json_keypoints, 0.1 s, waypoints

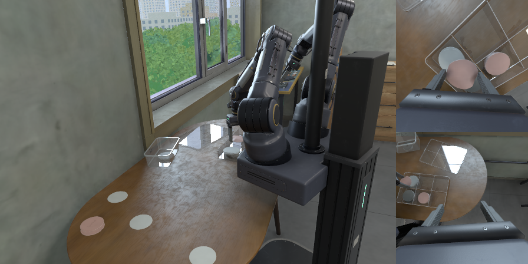R 398 -474 1063, 43 27 -86, 53 -84 0, 88. L 372 -75 847, 0 0 -100, -42 -91 -1, 76. Base. Camera -460 919 1398, 70 -61 -37, -68 -73 -6
{"right": {"points": [345.9, -506.5, 1166.3, 368.9, -427.9, 1063.1, 426.9, -519.6, 1063.4]}, "left": {"points": [371.9, -75.2, 967.4, 352.1, -118.4, 847.1, 392.8, -31.0, 847.6]}, "base": [0.0, 0.0, 0.000]}

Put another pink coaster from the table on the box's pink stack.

{"right": {"points": [345.7, -506.5, 1166.6, 368.8, -428.0, 1063.4, 426.8, -519.7, 1063.7]}, "left": {"points": [348.7, -145.4, 958.7, 328.8, -188.7, 838.7, 369.0, -102.3, 838.7]}, "base": [-0.2, -0.1, 0.000]}
